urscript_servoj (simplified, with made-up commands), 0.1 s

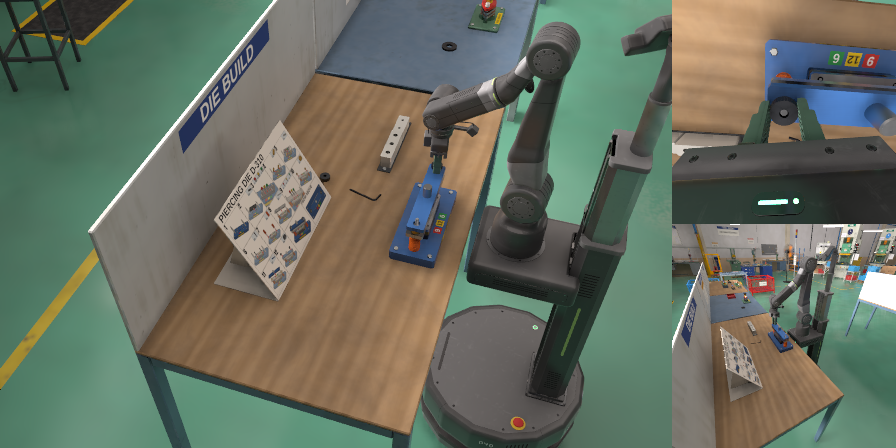R joints 7 9 119 0 52 -17, 322 -100 144, 0 0 -100, -17 99 0, 31. Torso joints 475. Base. Camera 82 1444 1493, 24 -65 -72, -95 -32 -2
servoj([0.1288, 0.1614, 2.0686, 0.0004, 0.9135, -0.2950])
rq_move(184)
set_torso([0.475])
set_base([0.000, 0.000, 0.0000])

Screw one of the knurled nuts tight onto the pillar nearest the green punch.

servoj([0.1289, 0.1621, 2.0646, 0.0015, 0.9163, 0.1927])
rq_move(255)
set_base([0.000, 0.000, -0.0004])
